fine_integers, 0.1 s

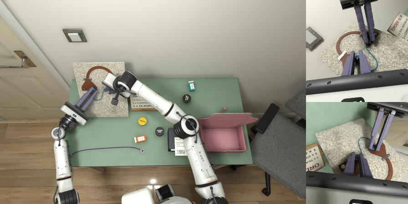R 705 -48 173, 41 32 -85, 64 56 52, 14. L 735 24 171, 54 -84 3, -66 -44 -61, 14. Base. Camera 185 -55 1165, 35 -16 -92, -41 -91 0
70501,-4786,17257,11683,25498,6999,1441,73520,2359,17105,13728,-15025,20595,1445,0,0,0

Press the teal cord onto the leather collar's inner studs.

71432,-5097,16501,11733,25265,6966,18,74495,1769,16316,13924,-15015,20558,0,14,-2,1
